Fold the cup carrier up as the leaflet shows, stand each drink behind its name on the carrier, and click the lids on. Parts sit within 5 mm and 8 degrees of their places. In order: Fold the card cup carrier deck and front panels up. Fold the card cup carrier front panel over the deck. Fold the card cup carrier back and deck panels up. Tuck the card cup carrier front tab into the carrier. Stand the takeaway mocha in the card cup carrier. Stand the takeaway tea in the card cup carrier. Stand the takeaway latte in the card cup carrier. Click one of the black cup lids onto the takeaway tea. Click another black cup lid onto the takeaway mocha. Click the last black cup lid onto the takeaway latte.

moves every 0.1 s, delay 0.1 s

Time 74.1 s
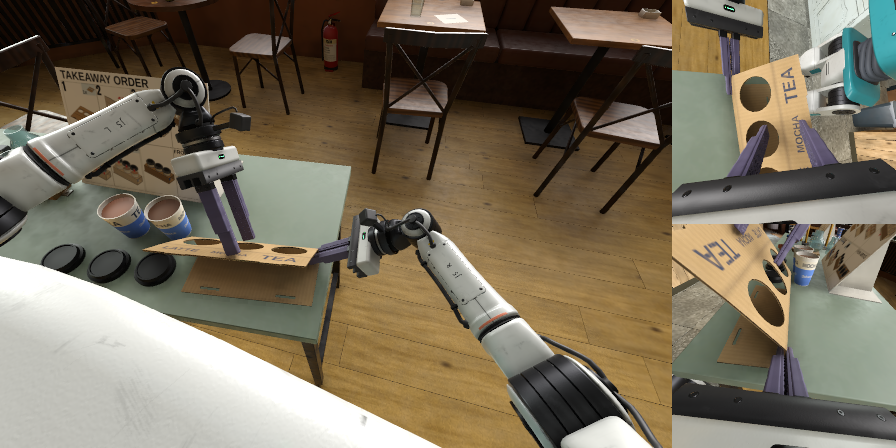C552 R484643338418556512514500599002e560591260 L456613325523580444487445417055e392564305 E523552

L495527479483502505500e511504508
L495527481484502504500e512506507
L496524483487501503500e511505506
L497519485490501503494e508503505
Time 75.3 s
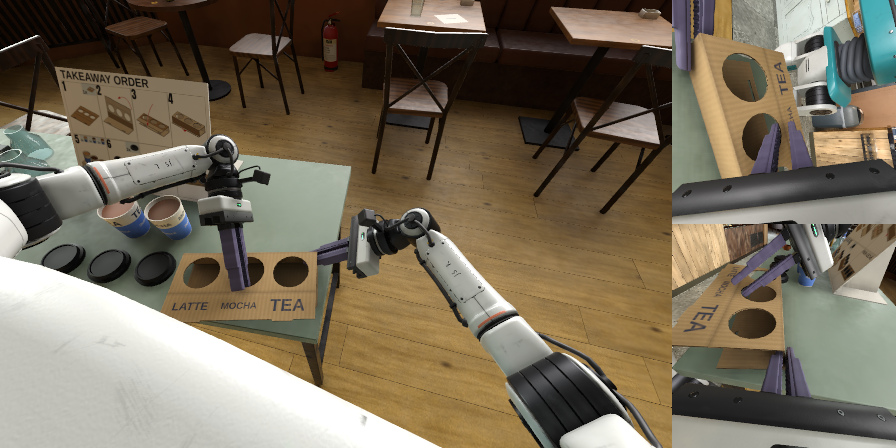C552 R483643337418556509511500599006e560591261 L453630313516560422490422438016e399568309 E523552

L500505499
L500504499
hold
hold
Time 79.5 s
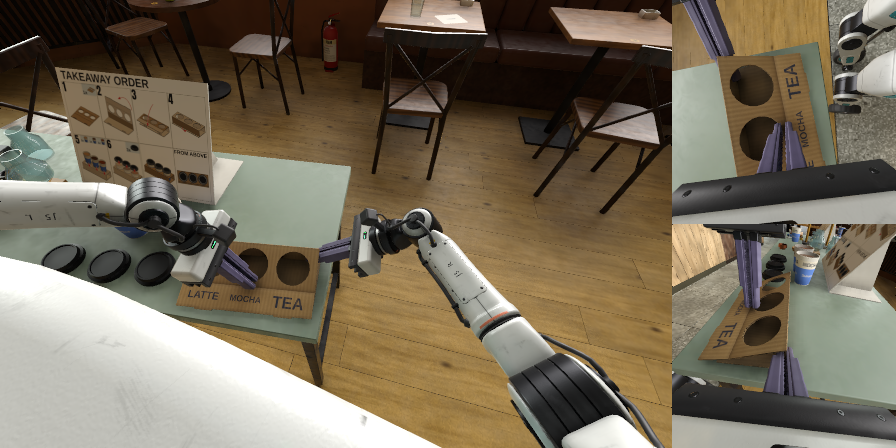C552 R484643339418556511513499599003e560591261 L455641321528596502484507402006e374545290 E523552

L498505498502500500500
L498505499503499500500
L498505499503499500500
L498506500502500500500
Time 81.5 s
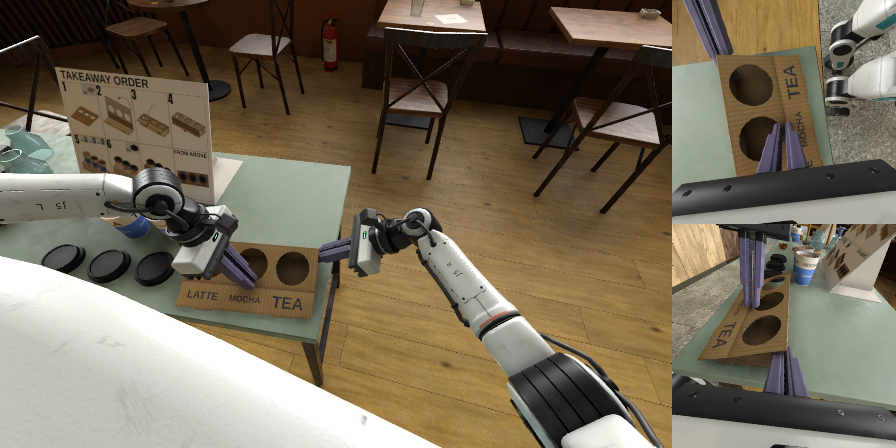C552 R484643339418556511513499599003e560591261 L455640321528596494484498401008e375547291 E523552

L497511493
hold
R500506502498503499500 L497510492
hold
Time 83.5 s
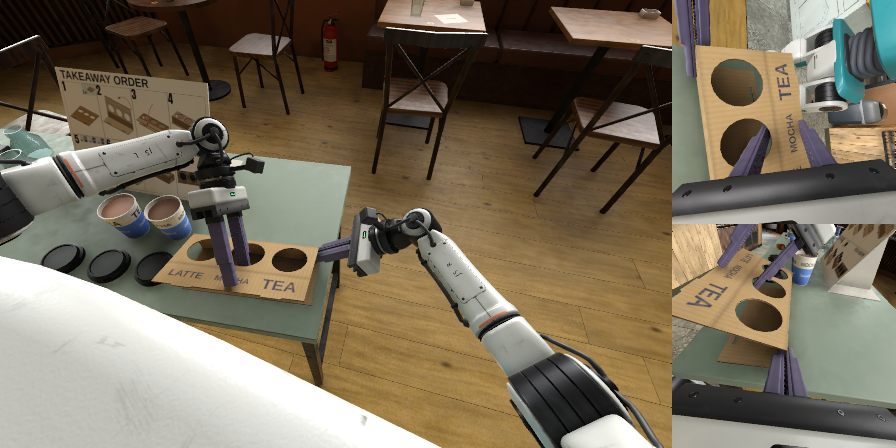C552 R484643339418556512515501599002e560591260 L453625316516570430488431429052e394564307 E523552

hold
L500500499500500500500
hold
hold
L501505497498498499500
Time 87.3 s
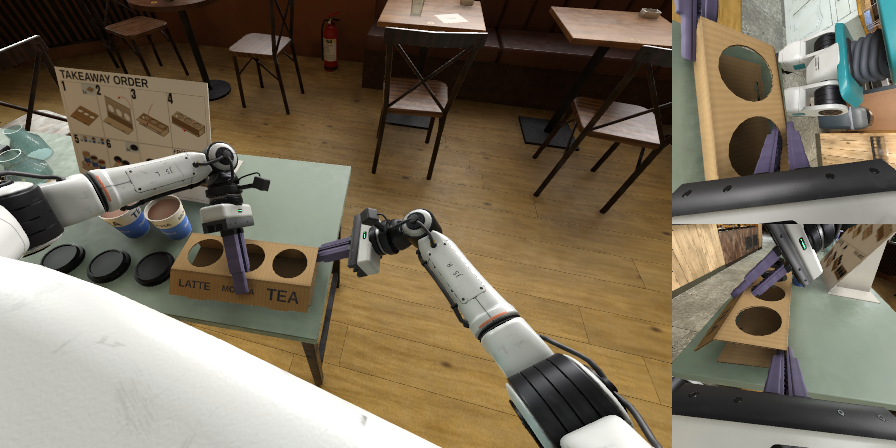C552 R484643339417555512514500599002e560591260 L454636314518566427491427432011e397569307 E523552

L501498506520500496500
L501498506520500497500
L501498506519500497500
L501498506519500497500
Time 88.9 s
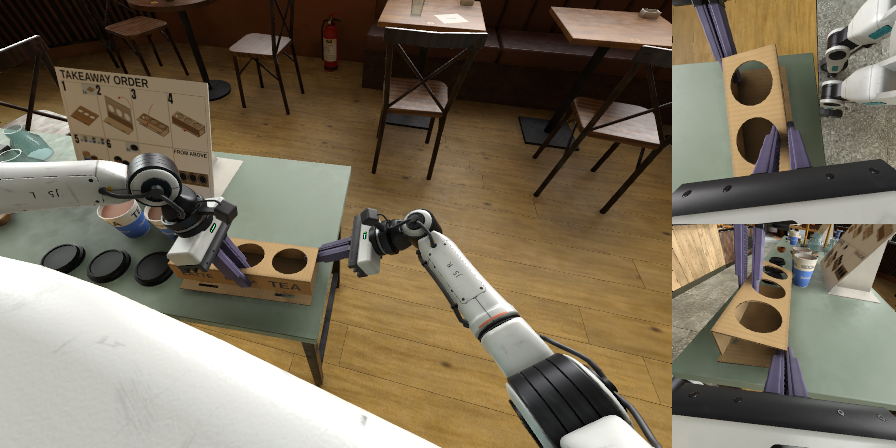C552 R484643339417555512514501599002e560591260 L455635320527596491487494401013e375546290 E523552

L500506500503501499500
L500507499503500500500
L500507498502500500500
L500508499502501500500
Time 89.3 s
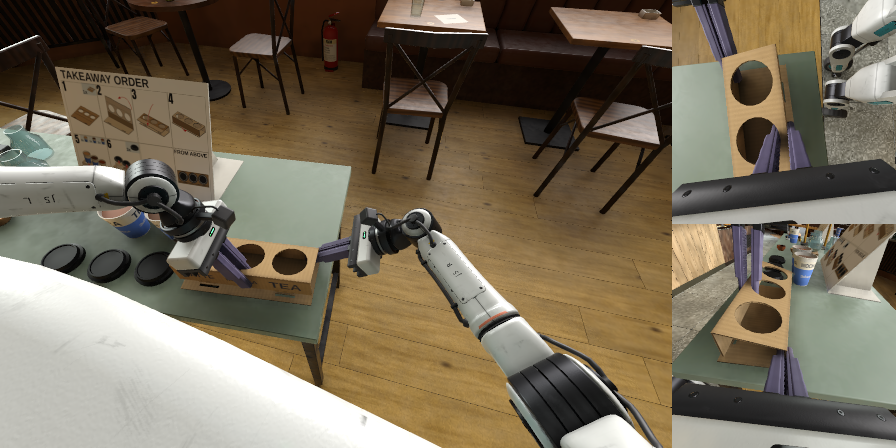C552 R484643339418556512514500599002e560591260 L455637320528596495487498401013e375545290 E523552

L500509499
L501508499501500501500
L501506499502500500500
L501505499502501500500
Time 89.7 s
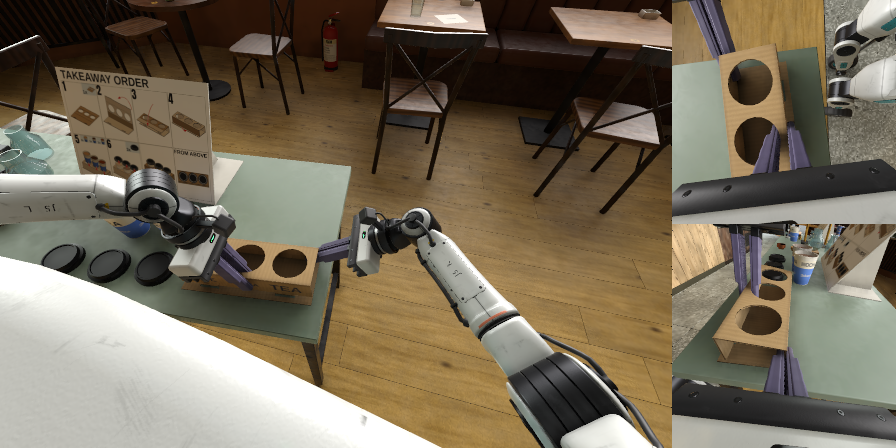C552 R484643339418556512514500599002e560591260 L454639320528596498487502401013e375545290 E523552

L501504500502501500500
L501505499502501500500
L501506499
L501506499
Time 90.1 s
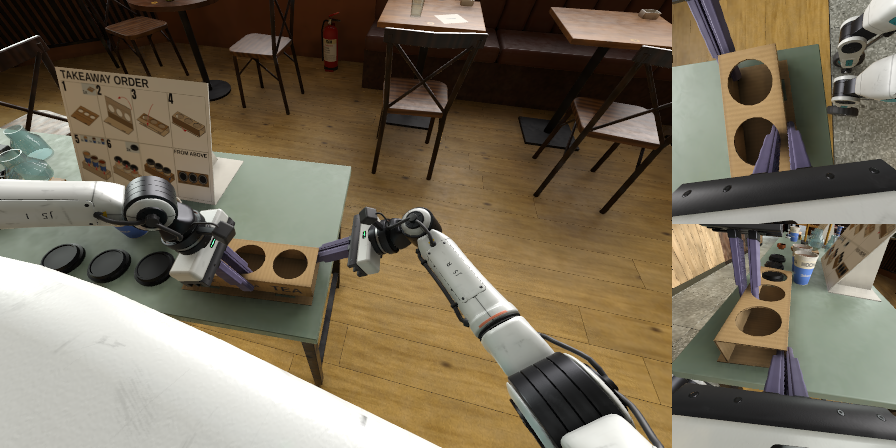C552 R484643339418557512514500599002e560591261 L455640321529596502487506401013e374544289 E523552

L500506499500500500500
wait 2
L501503499499500501500
L500501498498500501500
L500501498497500501500
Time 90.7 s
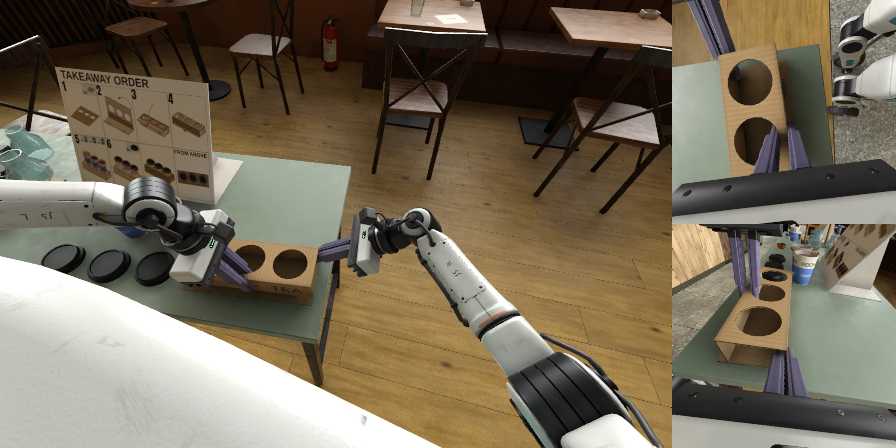C552 R484643339418557512514500599002e560591261 L455640321529596502487506401013e374544289 E523552

L500502498495500501500
L500503498495501501500
L500503498496501501500
L500503498497500501500
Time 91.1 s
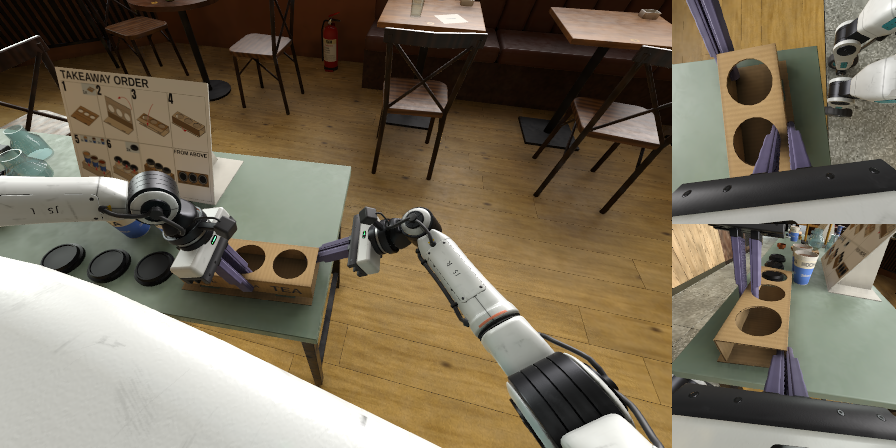C552 R484643339418557511514501599002e560591261 L455640320528596497487501401013e375546290 E523552

L500504498497500501500
L500505499
L500506499
hold
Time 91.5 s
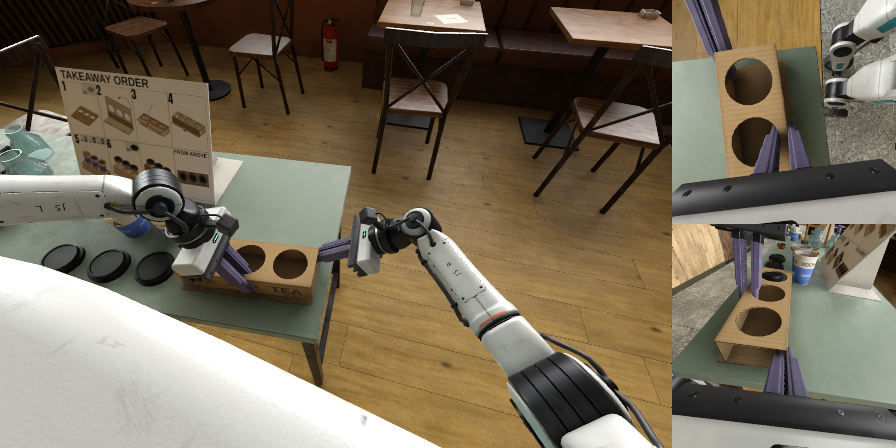C552 R484643339418557512514500599002e560591261 L455641320527596494487497401013e375547291 E523552

hold
hold
R500503501500501499518 L500503499500500500529
R500500501500501500500 L500501500
R500499501
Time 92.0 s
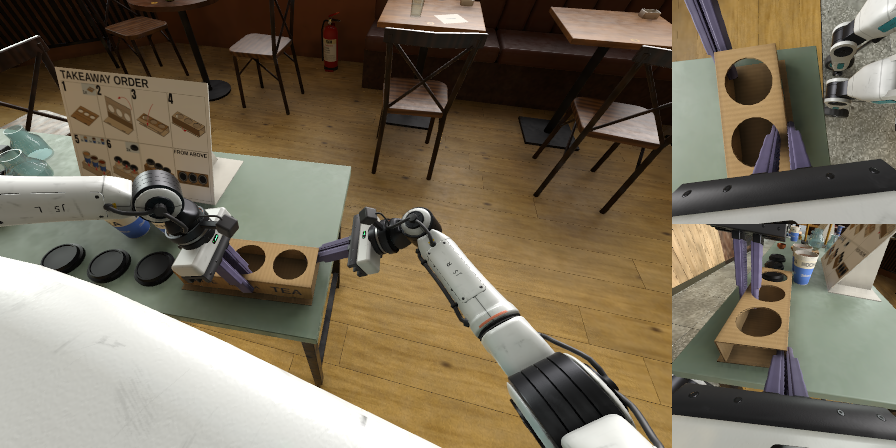C552 R484643339418557512514500599002e560591260 L454641320528596495487498401013e375547290 E523552

hold
L499501500500500500500
R502499500 L499498500
R512492499 L496488500
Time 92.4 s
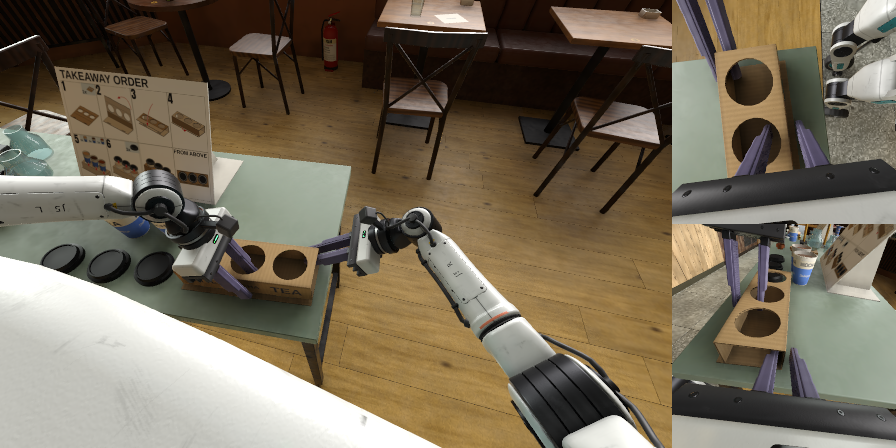C552 R484642339418557512515500599020e561591260 L455641320528596494487498401042e375547290 E523552

R523483497 L492475501
R530472495 L489464502
R533464494500500500540 L489457503500500500540
R535465487499499500540 L494455505499500498540
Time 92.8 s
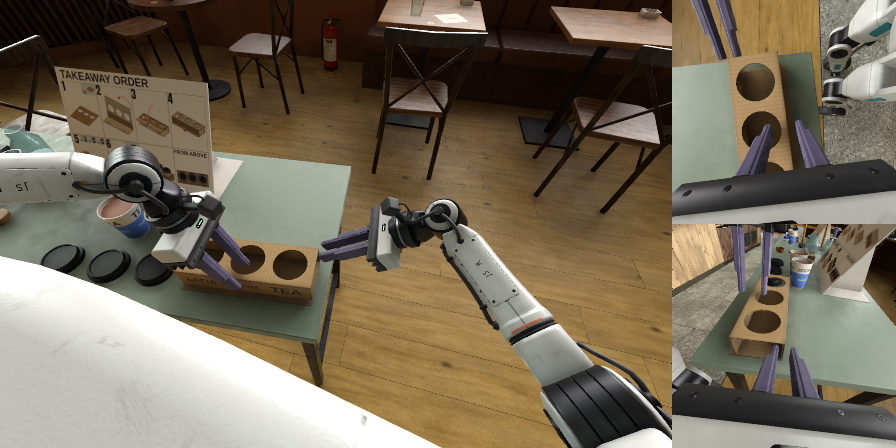C552 R495633337419557513516500599020e569592257 L451628321528596495487498401042e373539287 E523552

R536470479499499501540 L504459507499501496540
R536476473500500501540 L522472512498502491540
R537480470500501500540e532506470 L539486517497502486540
R538481470499502500540e530504468 L547492517497502484537
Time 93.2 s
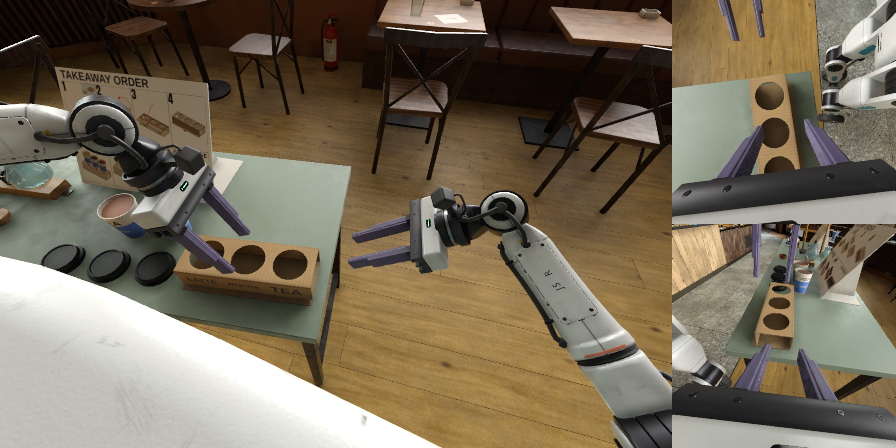C552 R511620328419557513516500599059e585592249 L456613325537593492485498401082e372534285 E523552

R538481470499503501540 L549492514498502484500
R538481470500505501538 L550491506499502484500
R538481470500508501500 L551490498498502484500e512518515
R539481471499511500500 L550488492498501484500e511515512
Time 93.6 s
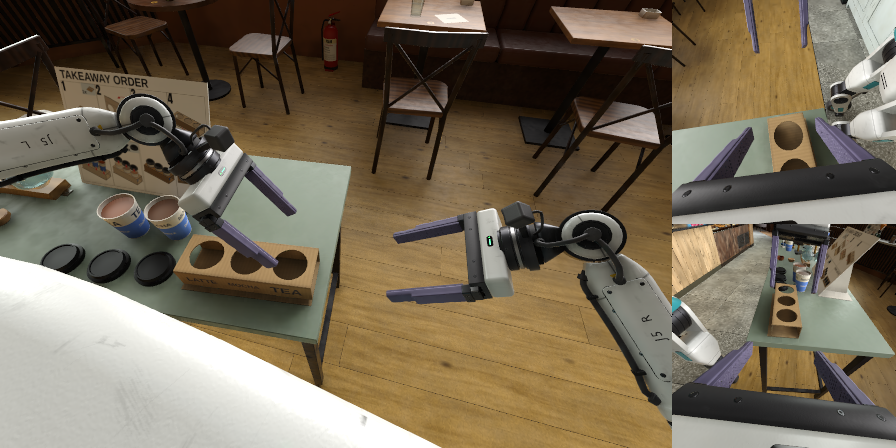C552 R528612314420557520524500597110e599593233 L478609329558581487481498402110e377547294 E523552

R539481472499513500500 L548486488498501484500
R539481472500515500500 L544485480498502485500
R539482474500516500500 L540485476498502486500
R532485478500513501500e514483454 L531486477499501489500
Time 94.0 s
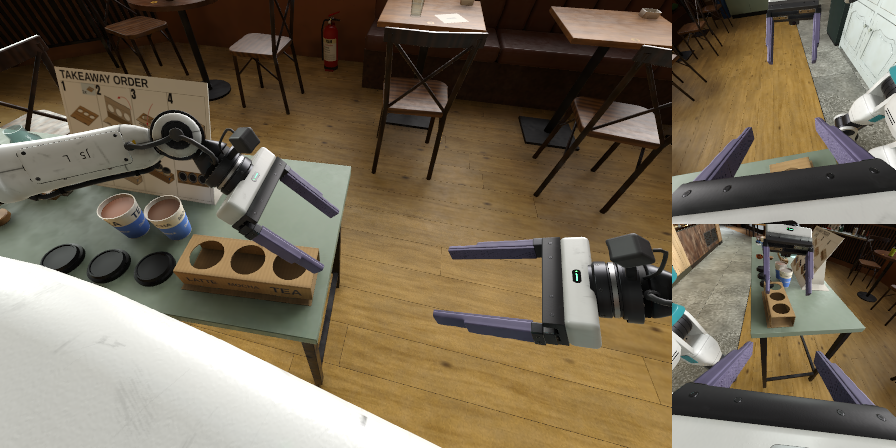C552 R545603302427558536544500590110e611588211 L499603322574565483478499402110e382554298 E523552

R523489484500509501500 L520490483499500492500
R512494492499505500500 L510495491
R504499498 L503498497
R500500501500500500500
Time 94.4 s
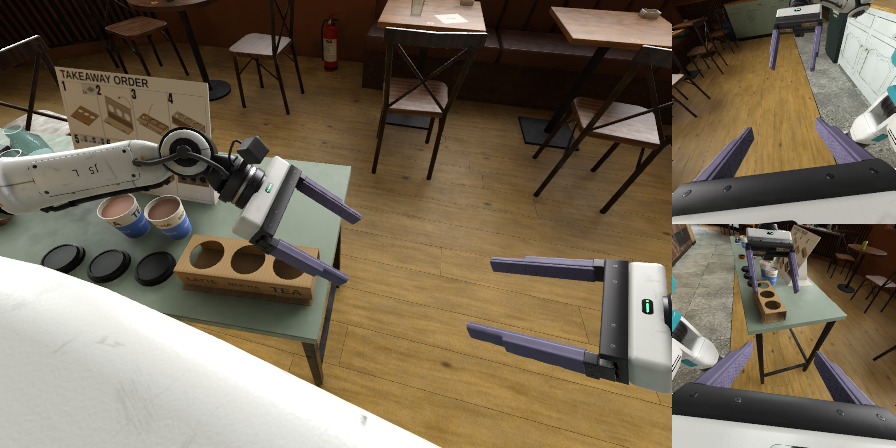C552 R553599296432558545555500583110e616581195 L507599316580557482478500403110e383557299 E523552

hold
R500500500
B499500504
B498500510
B497500517
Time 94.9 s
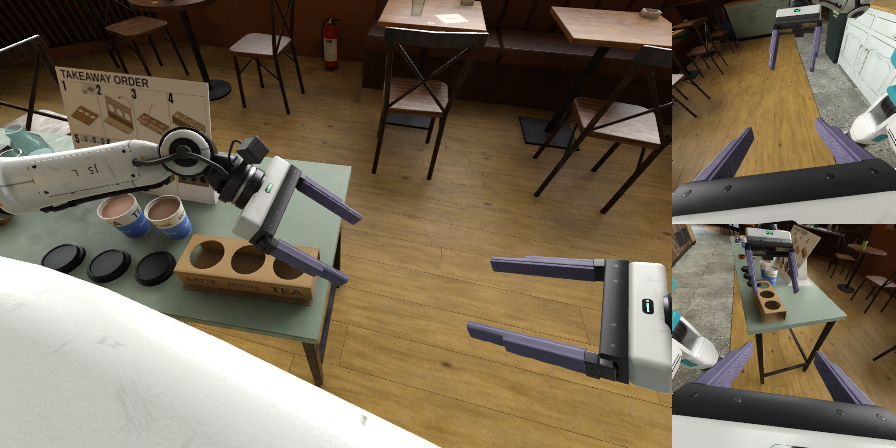C552 R553599296432558545555500583110e616581195 L506599316580557482478500403110e383557299 E523552

B496500524
B494500532
R499500500 L499500500 B493500538
B492500544
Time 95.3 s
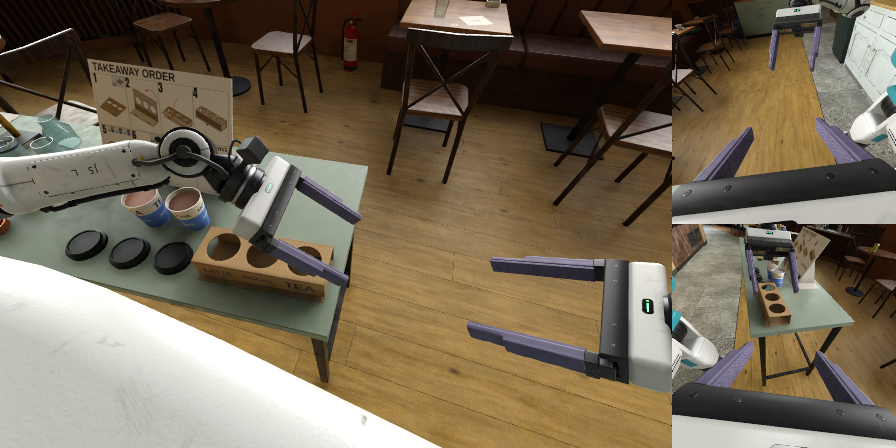C552 R553599296432558545555500583110e616581195 L506599316580557482478500403110e383557298 E523552

B491499550
B490499556
R500500500 B489499561
B488499566
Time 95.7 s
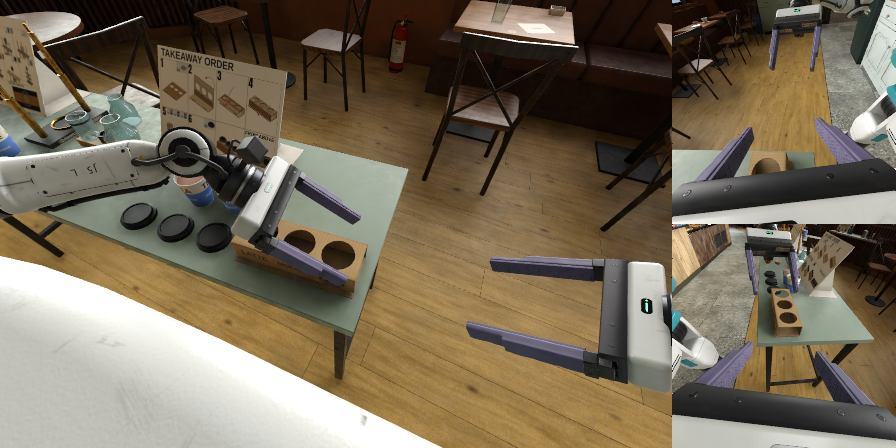C552 R553599296432558545555500584110e616581195 L506599316580557482478500403110e383557298 E523552

B487499570
B487500573
L499500500 B486499576
B486499579
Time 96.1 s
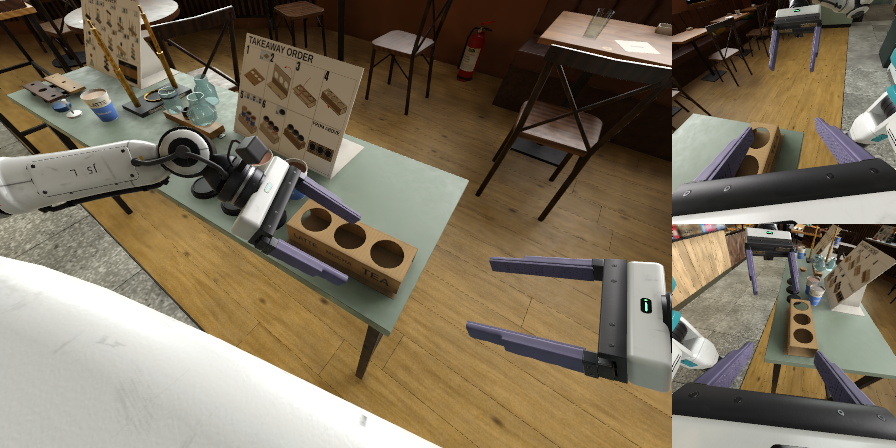C552 R553599296432558545555500584110e616581196 L506599316580557482478500403110e383557299 E523552

R500500500 B485499581
B485499582
B485499582
B485499582
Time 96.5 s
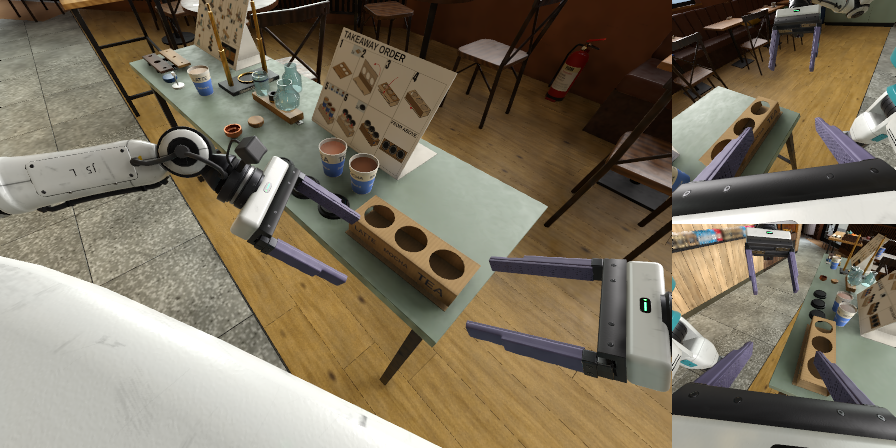C552 R553599296432558545555500584110e616581196 L506599316580557482478500403110e383557298 E523552

B485499582
B486499581
B486499578
R500500500 B486499575
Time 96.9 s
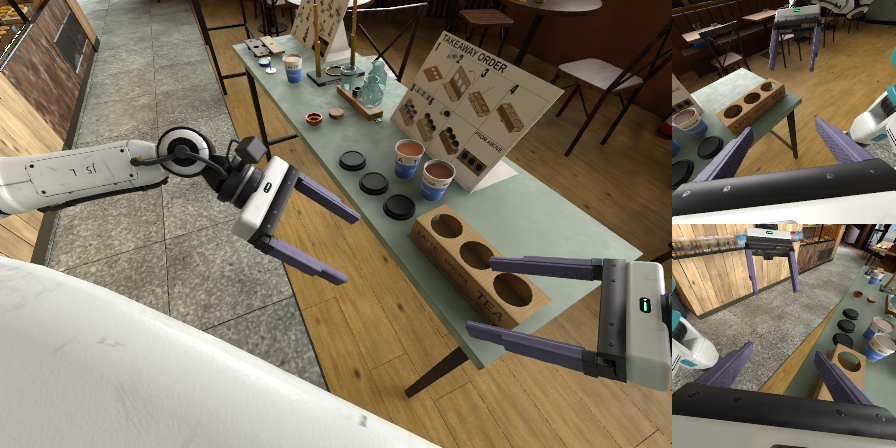C552 R553599296432558545555500584110e616581196 L506599316580557482478500403110e383557298 E523552

B487499573
B487499569
B488499564
L501500500 B489499560
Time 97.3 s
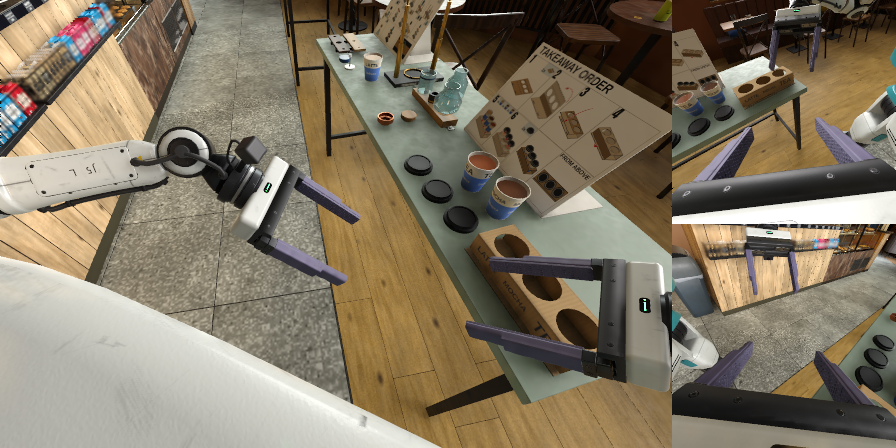C552 R553599296432558545555500584110e616581196 L506599316580557482478500403110e383557298 E523552

B490499555
R501500500 B491500549
B493500543
B494500536
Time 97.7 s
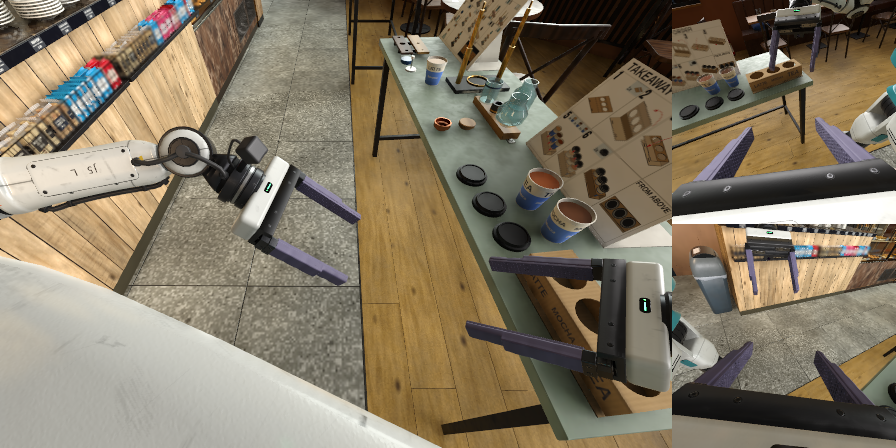C552 R553599296432558545555500584110e616581196 L506599316580557482478500403110e383557298 E523552

L501500500 B495500529
B496500523
R500500499 B497500516
R501500499 L501500500 B498500509
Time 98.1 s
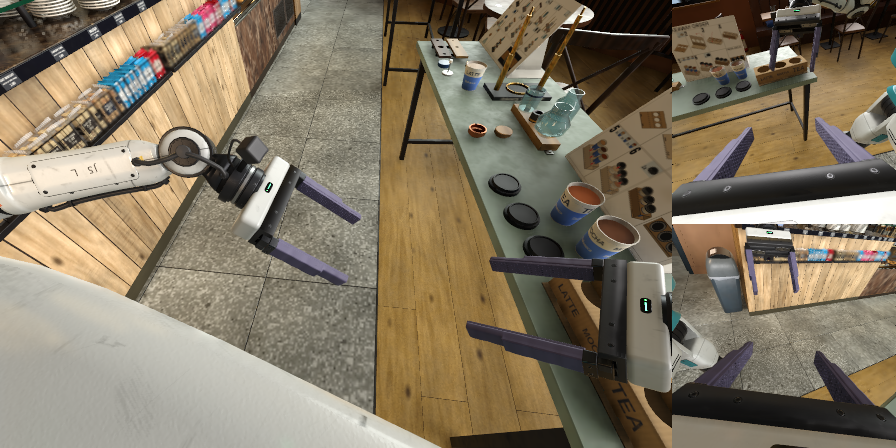C552 R553599296432558545555500583110e616581196 L506599316580557482478500403110e383557299 E523552

B501500503
B507500503
B515500506
L500501501 B524500510
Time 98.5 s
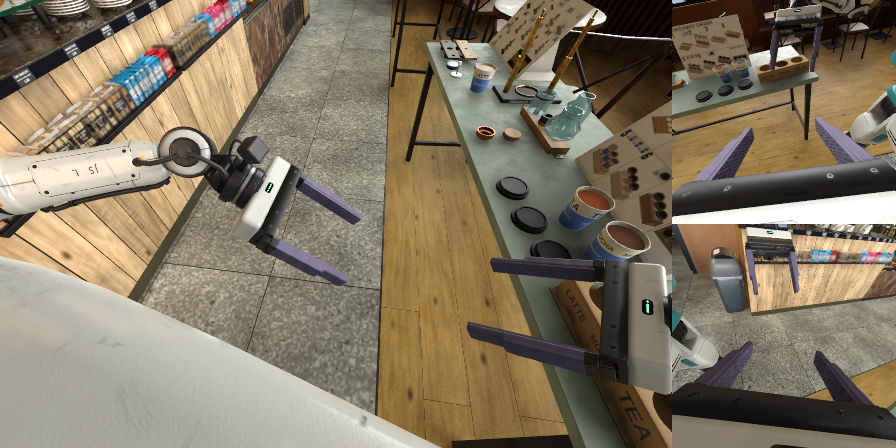C552 R554599296432558545555500583110e616581195 L507599316580557482478500403110e384557299 E523552

B532500514
B539501518
B545501520
B552501523
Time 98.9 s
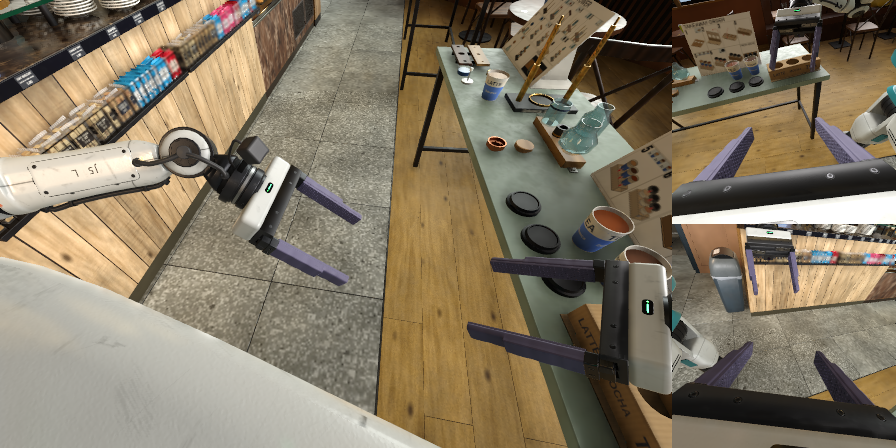C552 R553599296432558545555500583110e616581195 L506599316580557482478500403110e383557299 E523552

R500500501 B557501525
L500501501 B561502527
B565502529
B567502530
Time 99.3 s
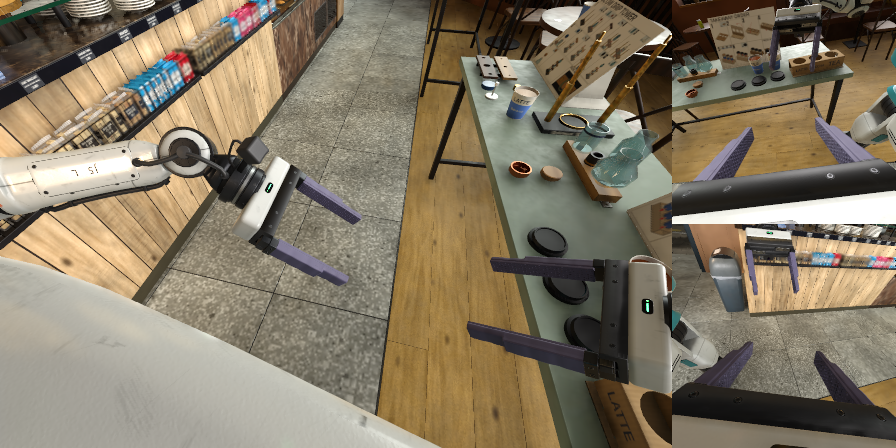C552 R553599296432558545555500583110e616581195 L506599316580557482478500403110e383557299 E523552

B569502530
B569502530
B568502530
B567502530
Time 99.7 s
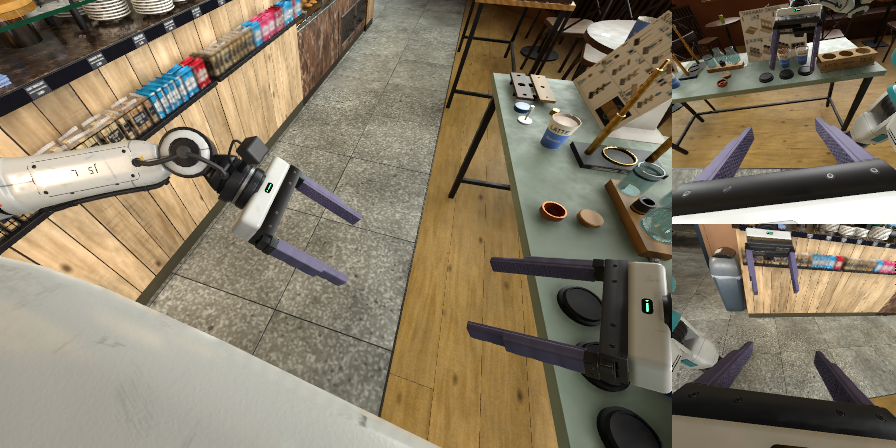C552 R553599296432558545555500583110e616581195 L506599316580557482478500403110e383557299 E523552

B564501529
B560501527
B556501524
B551501522
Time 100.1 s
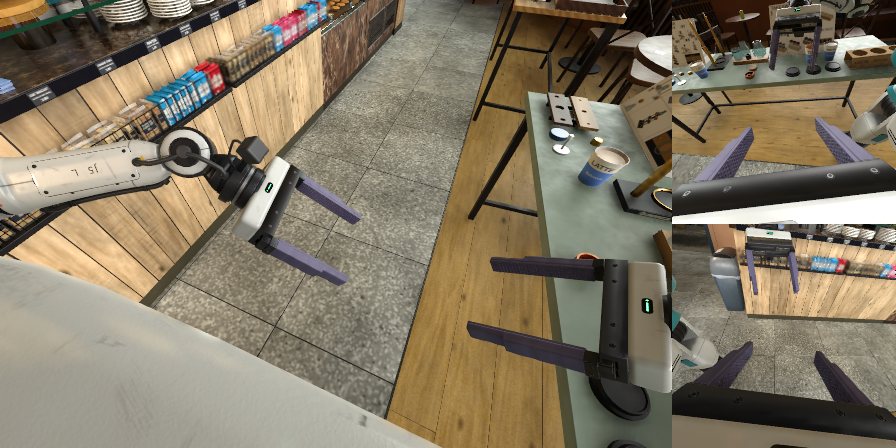C552 R553599296432558545555500584110e616581195 L506599316580557482478500403110e383557298 E523552

B544501520
B537501517
L500499499 B530501513
B523500510
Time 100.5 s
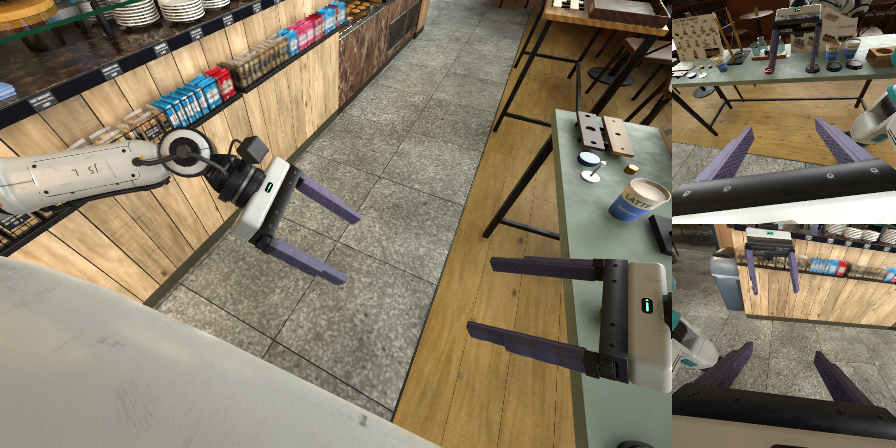C552 R553599296432558545555500584110e616581195 L506599316580557482478500403110e383557298 E523552

B514500506
B506500502
B501500498
B500500492
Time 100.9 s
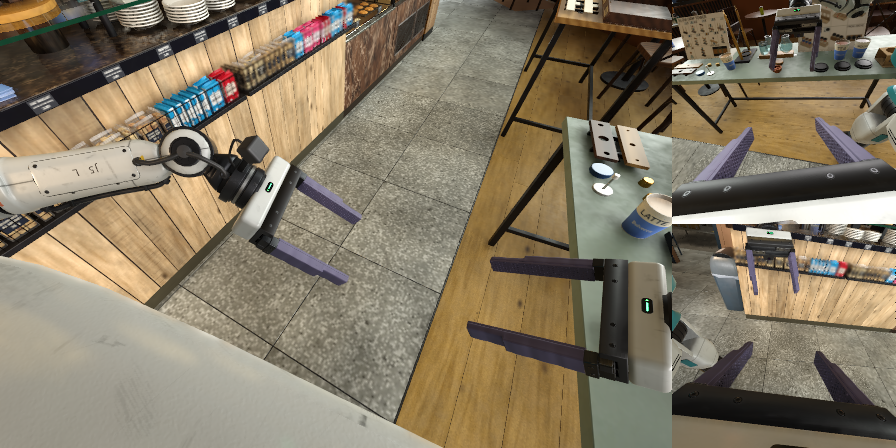C552 R553599296432558545555500584110e616581195 L506599316580557481477500403110e383557298 E523552

B501500485
B502500479
B503500473
R501500499 B503500467
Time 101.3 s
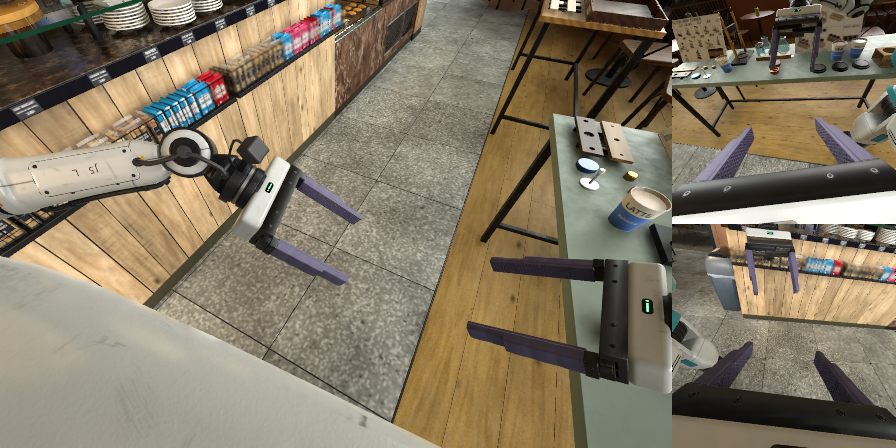C552 R553599296432558545555500583110e616581195 L507599316580557482478500403110e383557299 E523552

L501500500 B504500461
B504500456
L500500500500501500500 B504499450
L500500500 B505499445
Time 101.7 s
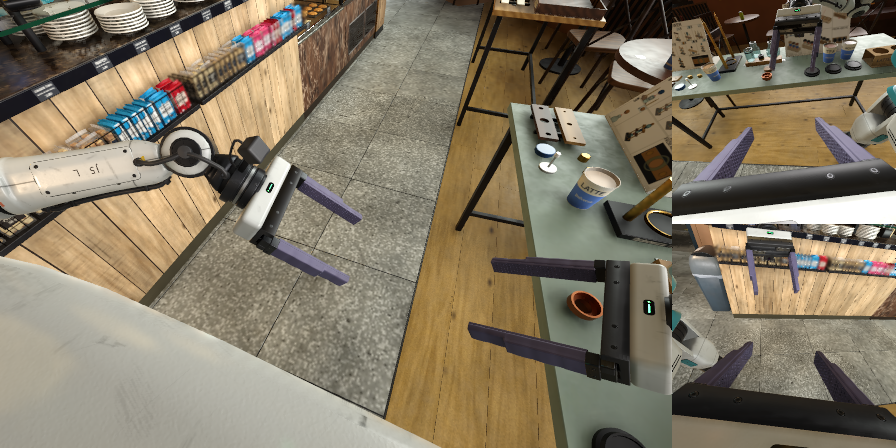C552 R554599296432558545555500583110e616581195 L507599316580557482478500403110e384557299 E523552

B505500441
B505500437
B506500432
B506500429
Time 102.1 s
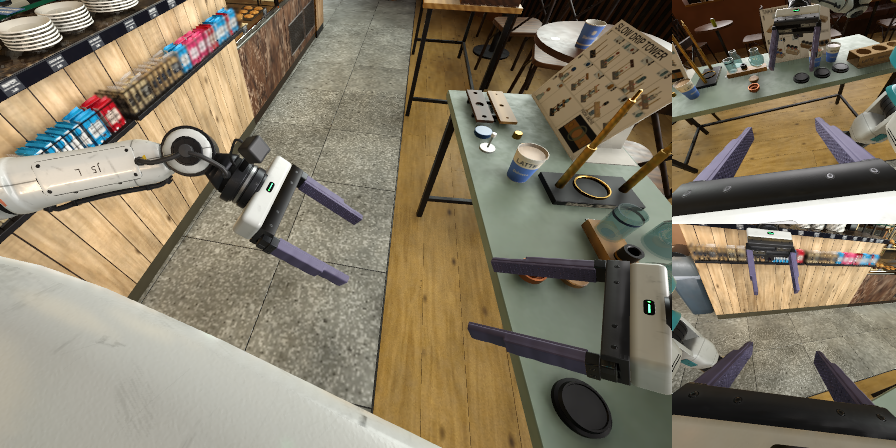C552 R554599296432558545555500583110e616581195 L507599316580557481477500403110e384558299 E523552

L501500500 B506499426
B506499423
B507500420
B507500419
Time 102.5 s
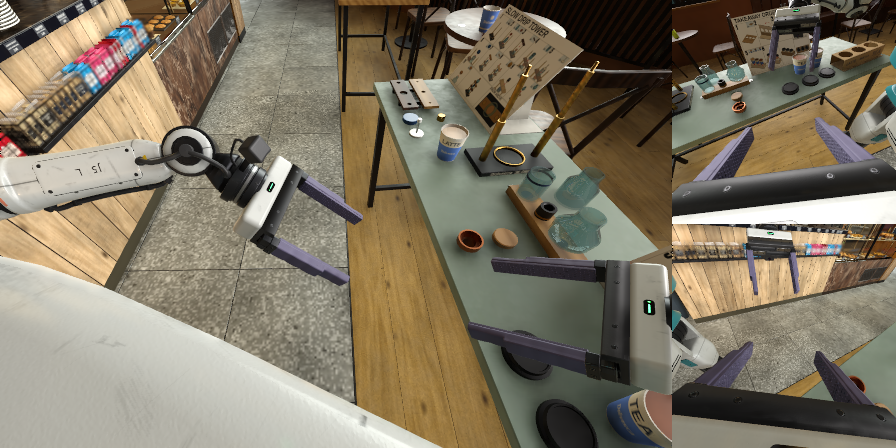C552 R554599296432558545555500583110e616581195 L507599316580557481477500403110e384558299 E523552

R500500500 B507499418
B507499417
B507500417
B507500417
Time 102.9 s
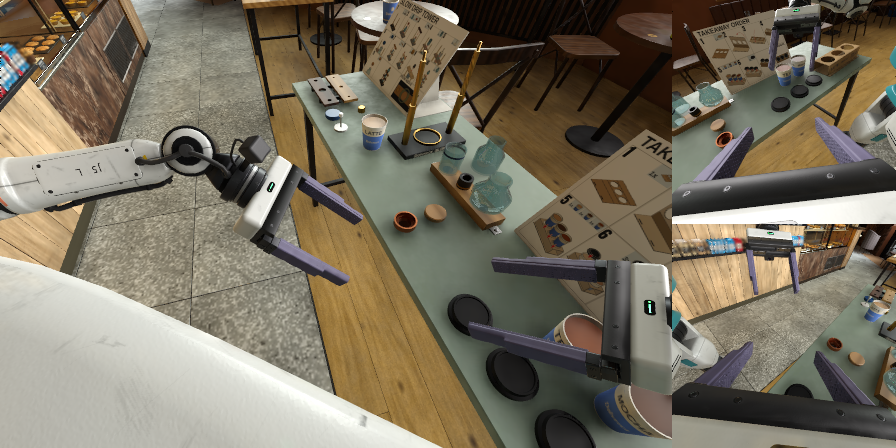C552 R554599296432558545555500583110e616581195 L507599316580557481476500403110e384558299 E523552

B507499417
B507499418
B507500420
B506500422
